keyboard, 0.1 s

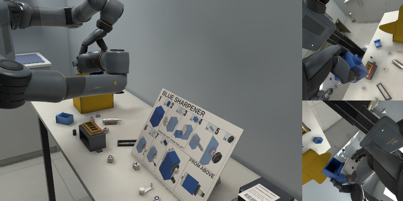R -212 279 1050, -8 11 99, -98 16 -10, 52, tips 17 12 124, 27 80 125, 6 80 125, -14 43 56. L -215 301 1150, 17 98 -7, 98 -16 7, 51, tips 18 -15 124, 27 -82 125, 6 -82 125, -16 -82 121. Base. Camera 661, 1 37 93, 100 -3 0

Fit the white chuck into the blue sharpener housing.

R> w2 x15 L> x14
